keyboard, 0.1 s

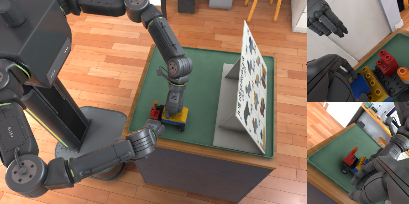R -87 834 366, 1 100 1, 27 -1 96, 8, tips 12 29 104, 20 50 105, 5 49 105, -8 33 55, -18 33 50. L -16 880 490, -2 100 8, 27 -7 96, 21, tips 14 -14 91, 14 -58 90, 5 -38 53, -8 -34 47, -19 -34 43. Base. Camera 958, -8 85 52, 100 10 0

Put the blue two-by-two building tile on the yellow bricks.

R> x1 L> r1 x1 thumb 0 -2 0 index 0 -1 1 middle 0 1 2 ring 0 0 2 little 0 0 1
